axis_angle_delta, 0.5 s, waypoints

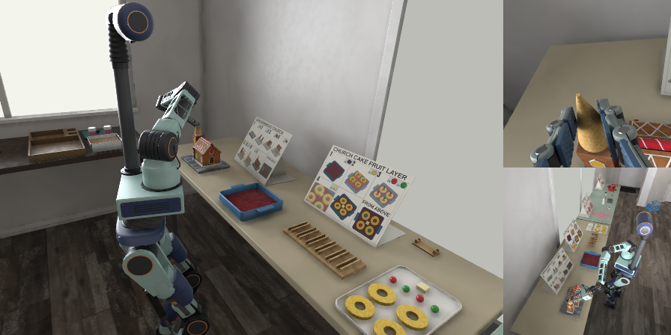R 250 775 223, 66 49 -57, 59 -80 0, 28. Base. Camera 42 -1112 731, 27 88 -38, 96 -27 3

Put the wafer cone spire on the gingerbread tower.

position: 0.0 0.0 -0.6; rotation: 0.64 -0.31 0.70 0.2; gripper: 2.5
base: 0.0 0.0 0.0
